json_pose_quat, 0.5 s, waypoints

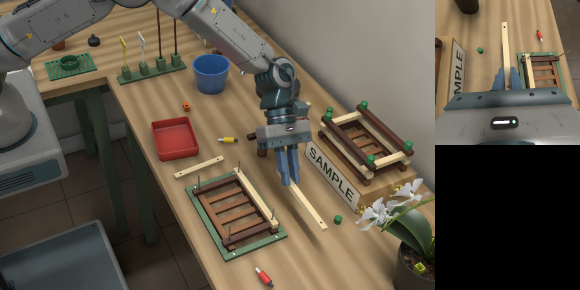R 587 -400 78, -16 -66 -74, -98 5 17, 13. Base. Camera 129 -933 828, 34 64 -69, 89 -46 1
{"arm": {"position": [0.587, -0.400, 0.078], "rotation": [0.310, 0.664, -0.655, 0.186], "gripper": 0.013}, "base": [0.000, 0.000, 0.000]}

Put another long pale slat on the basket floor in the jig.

{"arm": {"position": [0.484, -0.359, 0.118], "rotation": [0.276, 0.660, -0.662, 0.223], "gripper": 0.000}}
